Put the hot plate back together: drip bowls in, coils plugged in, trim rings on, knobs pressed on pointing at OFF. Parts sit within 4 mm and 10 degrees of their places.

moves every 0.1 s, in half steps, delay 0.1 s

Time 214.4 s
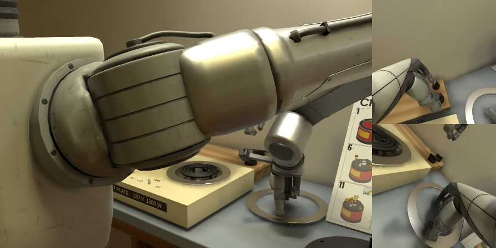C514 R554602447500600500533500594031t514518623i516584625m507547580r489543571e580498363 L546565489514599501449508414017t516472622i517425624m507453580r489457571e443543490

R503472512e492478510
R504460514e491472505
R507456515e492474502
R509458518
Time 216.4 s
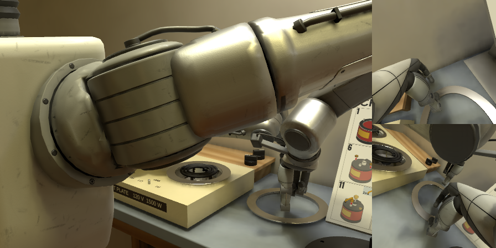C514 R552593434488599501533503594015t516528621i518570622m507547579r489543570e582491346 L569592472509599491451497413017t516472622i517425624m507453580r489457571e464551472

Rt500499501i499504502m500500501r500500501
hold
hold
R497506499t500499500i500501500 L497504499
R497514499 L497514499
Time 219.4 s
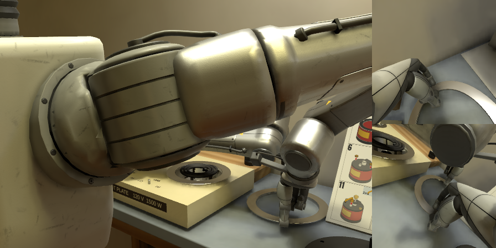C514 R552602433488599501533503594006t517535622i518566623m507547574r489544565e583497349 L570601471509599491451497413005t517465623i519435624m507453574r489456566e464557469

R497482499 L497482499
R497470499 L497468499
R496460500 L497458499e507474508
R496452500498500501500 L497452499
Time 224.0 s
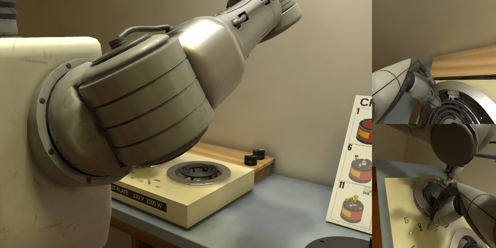C514 R466580485489599497499503600006t517535622i519566623m507548574r489544565e534489415 L470579527513599495483497401005t517465623i519435624m507453574r489456566e372549495

R500510496 L498510497
R501512497498500501500 L499512498498500501500
R499512498t500505498i500497500 L499514498
R498512497 L499512498
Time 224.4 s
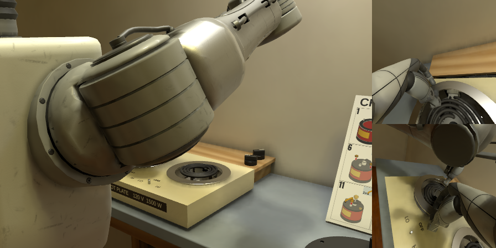C514 R466582484489599496499504600006t517535622i519566623m507548574r489544565e534491415 L469582526512599494483496401005t517465623i519435624m507453574r489456566e372550495

R500508496 L501508497
R501504497 L501502497
hold
L499498498
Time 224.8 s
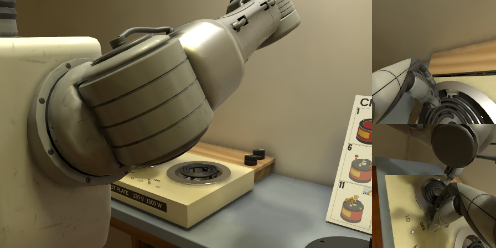C514 R466584484488599496499504600006t517535622i519566623m507548574r489544565e534492415 L470584526512599494483496402005t517465623i519435624m507453574r489456566e372551494

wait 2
R501498497t500504499 L501496497t501495498i500504498m500500499
R501496497t500501500i500499500 L501494497t500498499i500501499
R501494497t500499500i500501500 L501492497t500501500i500499500m500500501
L499492498m500500501
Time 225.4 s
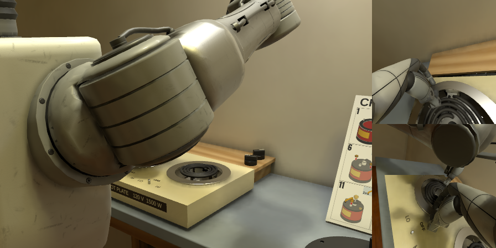C514 R466584485489599495499505600006t517535623i519566623m507548574r489544565e534492415 L470584526512599494483496402005t517465623i519435624m507453574r489456566e372551494

R500494496t500499500i500502500 Lt500501500i500499500
Rt499496500i499505500m500500503r500499503 L501496497t499503500i499496500m500500502r500500502
R501496497501500502500t499495500i499505500m500500504r500499504 Lt499506500i499494500m500500504r500501504
R501498497i499504500m500500505r500499505 Lm500500504r500501504
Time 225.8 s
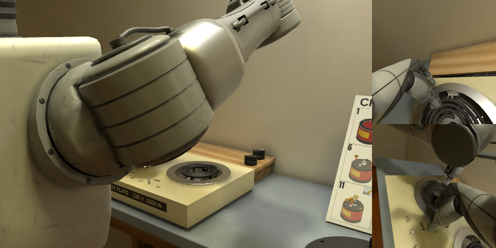C514 R466583484489599495499505600010t517532622i518569623m507547575r489544567e534491415 L469583527512599494483496402008t517467623i518432624m507453576r489456567e372551494

Rr500500503 Lt500503500m500500503r500500503
Rm500500502r500500502 Lm500500502r500500502
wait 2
R501492497 L501490497
R501484497m500500501 L501482497t500497500i500503500
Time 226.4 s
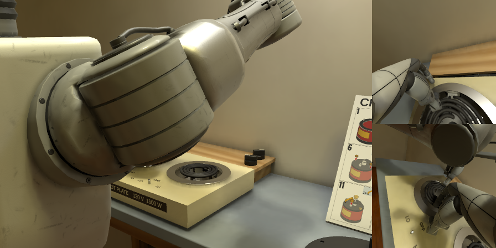C514 R466583484488599496499504600015t516529622i518572624m507547579r489543571e534492415 L470583526512599494483496402014t516471623i518428624m507453580r489457571e372551494

R500472496 L500470496t500497499
R500464496 L500460496t500495499i500504499r500500499
R501454497e500476493 L501448497t500498500r500500501
R501452497 L501446497t500499500r500500501
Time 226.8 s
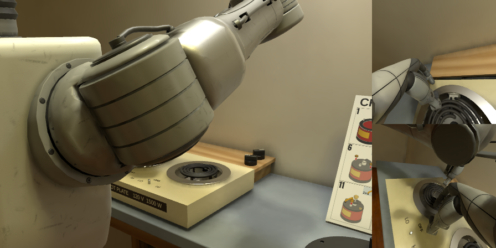C514 R466579484488599496499504600015t516529622i518572624m507547580r489543571e535489414 L469578526512599494483496401010t517468622i518430624m507453580r489457571e372548495

R501468497 L501462497t500496499i501505498m500500499r500500499
R500488496 Lt500499500i500501500m499500500r500500499
R499496498 Lt500496499i500503499m500500499
Lt500500501i500499501m500500501r500500501
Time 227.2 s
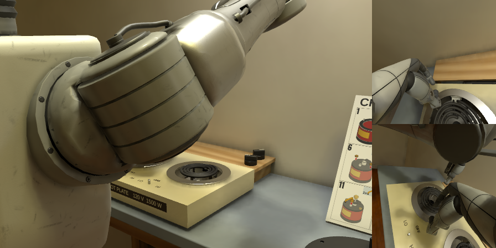C514 R466572484488599496499504600015t516529622i518572624m507547580r489543571e535485412 L469571526512599494483496402005t517465622i519434622m507453579r489457571e373545497

hold
Rt499497503i499505505
Rt497487510i498517511 Lt500501500
Rt494472512i498531511
Rt494468508i500533505
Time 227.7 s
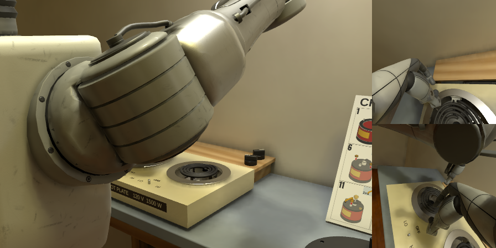C514 R465572484488599496499504600022t515525626i516579630m507547580r489543571e535485413 L469571526512599494483496402005t517465623i519433623m507453580r489457571e373545497

Rt496474501i501521500
Ri501509498
hold
hold
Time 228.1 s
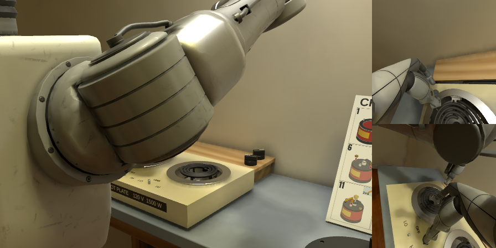C514 R466572484488599496499504600072t509491633i516611634m507547580r489543571e535485413 L469571526512599494483496402006t517466622i519433623m507453580r489457571e373545497

R513494499501498497500t500501500i500494501
R529490506502496492500t501505500i500490501
R551490511505494485500t501508500i500488501
R570492516507492481500t502510500i500490500
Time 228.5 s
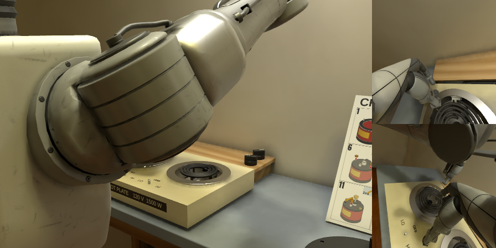C514 R468571485491599496498504600068t509493634i516606635m507547580r489543571e536484412 L469571526512599494483496402006t517466622i519433623m507453580r489457571e373545497

R579494518508492479500t502510500i500490500
R581496518507492477500t502510500i500490500
R580498520507492477500t502510500i500489500
R580498520507492477500t502511500i500489500
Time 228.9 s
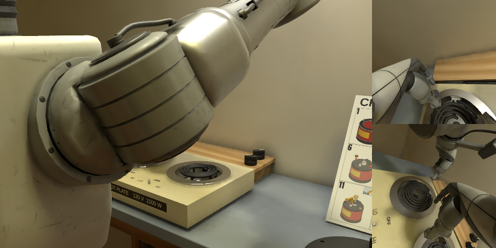C514 R487570490508600502492499600047t511507634i516591635m507547580r489543571e541482407 L470571526512599494483496402006t517466622i519433623m507453580r489457571e373545497

R579500518505492478500t502511500i500489500
R579500518505492478500t502511500i500489500
R579500518505492478500t501509501i500490500
R579502518506492475500t501507501i500495500e506500494
